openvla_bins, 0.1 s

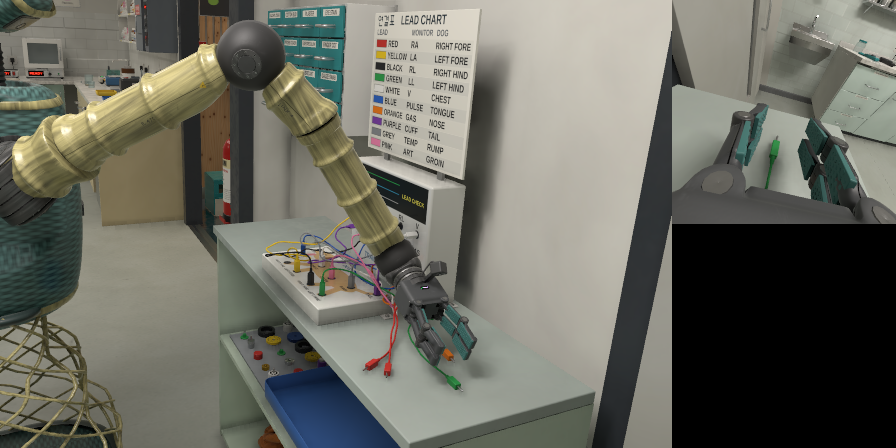R 200 213 1061, 34 62 -70, -92 7 -39, 52. Base. Camera 1328, 4 -96 -29

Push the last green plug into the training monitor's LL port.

128 130 128 128 128 128 125 128 128 128
